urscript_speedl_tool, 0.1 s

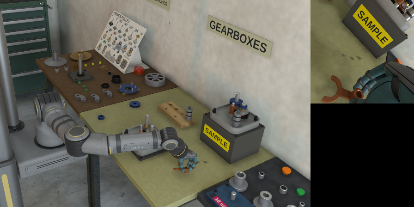R 179 908 1047, 0 100 0, 87 0 50, 12, tips 13 26 104, 21 51 106, 5 51 105. Base. Camera 947, 3 51 86, 100 -6 0

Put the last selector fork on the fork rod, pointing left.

speedl(in_tool([0.095, -0.131, -0.084, 0.00, -0.02, 0.71]), a=5)
rq_move(255)
set_thumb([0.008, 0.022, -0.010])
set_index([0.000, 0.000, 0.000])
set_middle([0.000, 0.000, 0.000])
set_base([0.000, 0.000, 0.00])
